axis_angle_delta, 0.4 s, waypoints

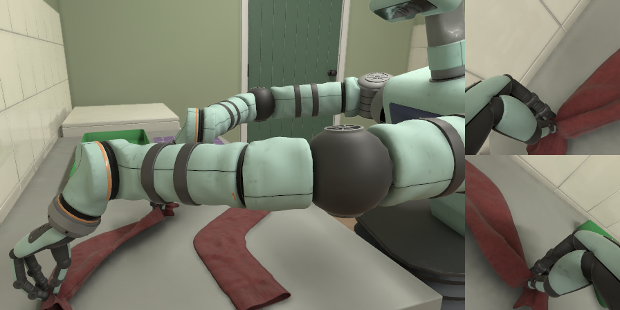R 671 -67 35, 1 0 -100, 95 -30 1, 0, tips 12 30 105, 18 41 105, 1 41 105. L 786 204 34, 2 0 -100, -100 -9 -2, 0, tips 12 -30 104, 18 -42 105, 3 -39 104. Base. Camera 554 628 346, -7 -96 -28, -100 7 0

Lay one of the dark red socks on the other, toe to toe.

right position: -1.8 -0.3 4.3; rotation: -0.95 -0.28 0.14 0.3; thumb: 0.5 3.3 -1.7; index: -0.2 -2.0 -1.1; middle: 0.3 -1.0 -0.5
left position: -2.4 -0.3 4.4; rotation: -0.85 0.33 -0.41 0.1; gripper: 0.0; thumb: 0.4 -2.9 -1.5; index: -0.2 2.0 -1.1; middle: 0.1 0.8 -0.4
base: 0.0 0.0 0.0
